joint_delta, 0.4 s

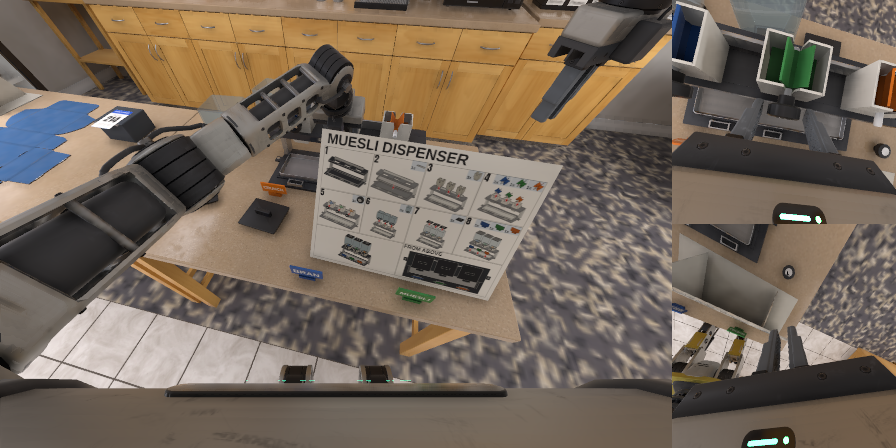R joints 119 57 -105 89 -74 100 6, 460 -330 1111, 0 0 -100, 44 -90 0, 12. L joints 70 0 -60 55 -141 74 35, 649 -17 956, 52 -12 -85, -22 -97 0, 56. Torso joints 430. Base. Head 0 54. Camera 113 0 1292, 58 0 -81, 0 -100 0

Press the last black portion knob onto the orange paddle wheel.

R494509500506500486528505 L502515502541503527513500
